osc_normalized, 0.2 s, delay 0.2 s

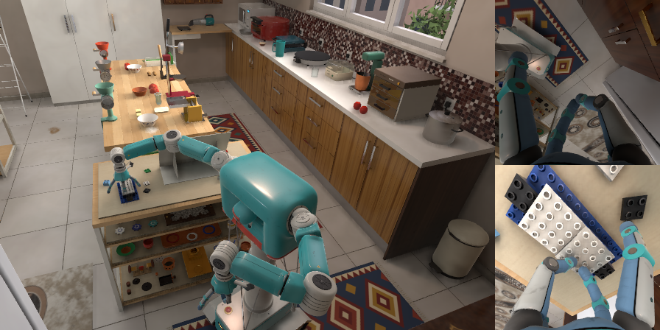R 431 -678 59, 1 -1 -100, 22 98 -1, 8, tips 0 -10 123, 79 0 120, 0 11 123, -80 0 119. L 420 274 199, 0 1 -100, 20 98 1, 0, tips 0 6 122, 87 0 116, 0 -5 122, -86 0 116. Base. Camera 797 830 1202, -52 -64 -56, -79 61 4

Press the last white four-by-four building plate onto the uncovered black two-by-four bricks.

[0.000, 0.000, -0.052, 0.000, 0.000, 0.000, 1.00, 0.000, 0.000, 0.000, 0.000, 0.000, 0.000, 0.000, 0.000, 0.000, 0.000, 0.000, 0.000, 0.000, 0.000, 0.000, 0.000, 0.000, 0.000, 1.00, 0.000, 0.000, 0.000, 0.000, 0.000, 0.000, 0.000, 0.000, 0.000, 0.000, 0.000, 0.000, 0.000, 0.000, 0.000]
